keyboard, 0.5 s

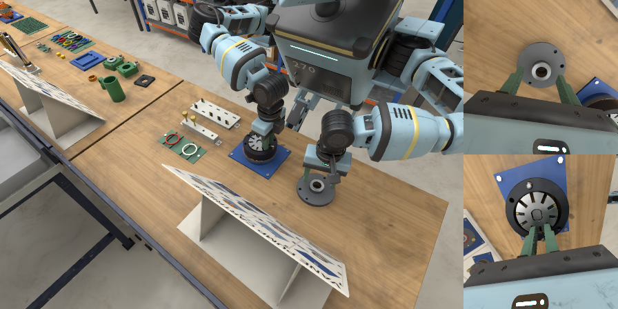R 71 625 550, 0 100 0, 63 0 78, 16. L 211 645 413, 0 100 -1, -94 0 35, 66. Base. Camera 1522, -5 77 63, 100 7 0

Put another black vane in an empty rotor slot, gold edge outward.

R> a13 r31 w13
